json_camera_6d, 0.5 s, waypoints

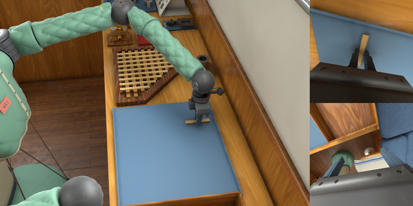R -147 338 793, 0 71 70, 2 70 -71, 110. L 180 70 1365, 0 72 70, 13 69 -71, 17. Base. Camera 1871, 0 -71 -70
{"right": {"position": [-0.147, 0.338, 0.793], "rotation": [1.000, -0.015, 0.019, 0.024, 0.701, -0.713], "gripper": 0.110}, "left": {"position": [0.180, 0.070, 1.365], "rotation": [0.992, -0.087, 0.095, 0.129, 0.693, -0.709], "gripper": 0.017}, "base": [0.000, 0.000, 0.000]}

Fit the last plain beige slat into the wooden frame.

{"right": {"position": [-0.147, 0.338, 0.793], "rotation": [1.000, -0.015, 0.019, 0.024, 0.701, -0.712], "gripper": 0.110}, "left": {"position": [0.178, 0.057, 1.354], "rotation": [0.992, -0.087, 0.096, 0.129, 0.693, -0.709], "gripper": 0.000}, "base": [0.000, 0.000, 0.000]}
